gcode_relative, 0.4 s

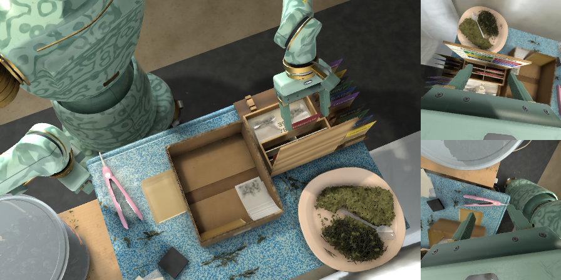R 394 -252 214, -6 0 -100, -100 -8 6, 72. L 671 191 241, 47 -20 -86, -40 -92 0, 78. Base. Camera 795 -219 1147, -25 23 -94, 72 69 -2

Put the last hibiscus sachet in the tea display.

T2 G91 G1 X-2.5 Y-32.8 Z-43.6 A0.0 B0.0 C0.0 S76.5
